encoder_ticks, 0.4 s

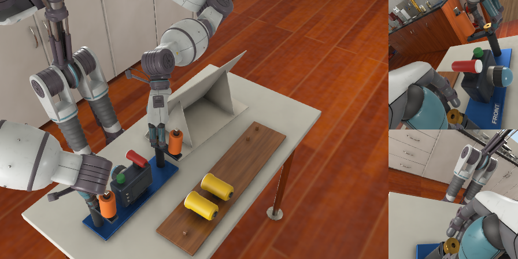R joints 92 64 -109 99 116 -82 -121, 479 -368 155, 0 0 -100, -86 52 0, 30, tips 21 33 153, 33 83 155, 9 83 154. L joints 60 36 -80 124 33 -66 41, 479 -69 156, 0 -1 -100, -69 72 0, 30, tips 22 -33 153, 34 -83 155, 9 -83 155. Torso joints 557. Base. Camera 1124 -718 1080, -43 57 -70, 80 60 0
3091,2774,812,3178,3370,1114,671,30,21,33,153,33,83,155,9,83,154,2728,2458,1143,3458,2419,1296,2514,30,22,-33,153,34,-83,155,9,-83,155,557,0,0,2048

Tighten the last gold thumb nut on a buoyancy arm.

3089,2776,814,3176,3373,1120,678,22,21,35,152,33,80,154,9,82,154,2731,2460,1141,3455,2426,1305,2502,17,22,-44,151,33,-77,153,9,-78,153,557,0,0,2048
